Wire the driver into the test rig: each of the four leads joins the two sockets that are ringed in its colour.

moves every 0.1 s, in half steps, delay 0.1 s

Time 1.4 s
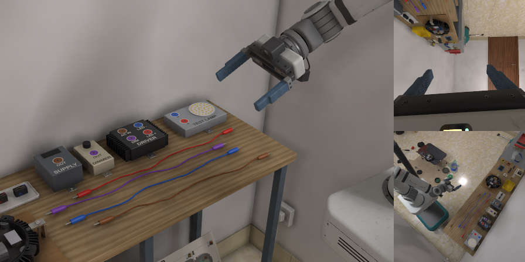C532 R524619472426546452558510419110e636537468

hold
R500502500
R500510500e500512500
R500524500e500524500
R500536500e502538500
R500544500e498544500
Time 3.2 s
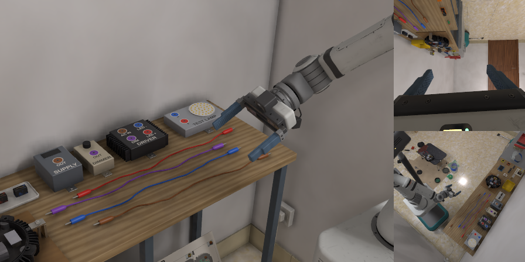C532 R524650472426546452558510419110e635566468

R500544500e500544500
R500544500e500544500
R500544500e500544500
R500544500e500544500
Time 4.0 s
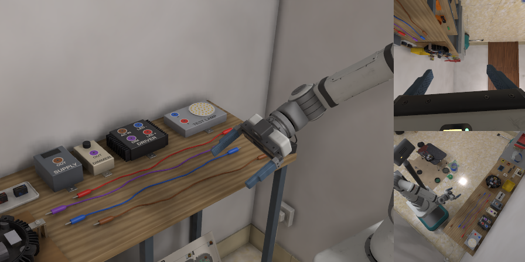C532 R524666472425546452558510419110e636584468

hold
R485506505
R465512510500500498485
R438518516499498496500
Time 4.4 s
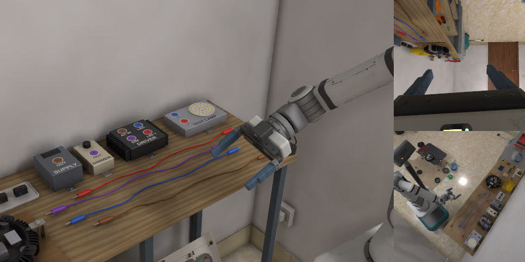C532 R523667473425546452558510419110e635586468

R420520518499498496464
R402524522501498494500
R391528527500496492460
R387530528500496492463
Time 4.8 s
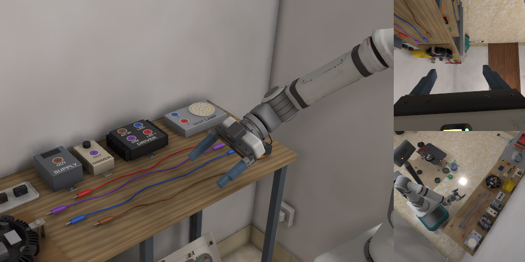C532 R508671476428549451559508420089e619586475

R387530528500498492460
R389532525500498492462
R390538523500498492467
R391548516501498494500
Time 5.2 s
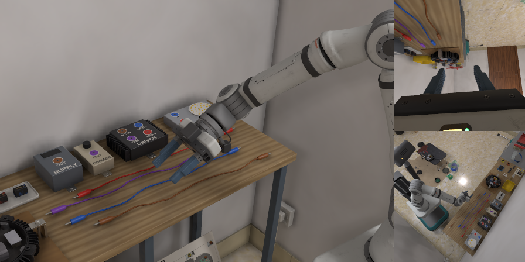C532 R485678481432553449562504422053e596593484

R398556511501498494500
R414562501501498494500
R431564495
R457552491
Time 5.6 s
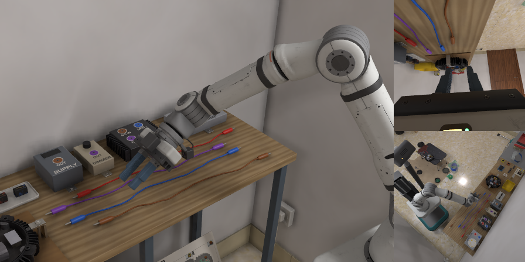C532 R465689484437557448564500423029e576604489

R475538491500500500500
R490518494
hold
hold
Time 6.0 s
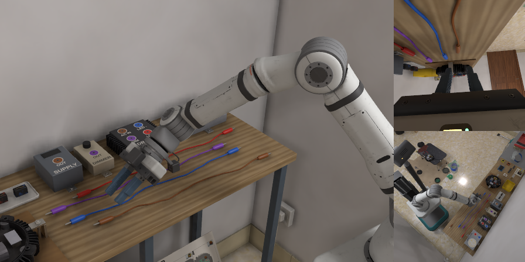C532 R458697482437558448564500423029e568610490

hold
R495510497500502500500
R492522494500504500500
R485538489500508500500
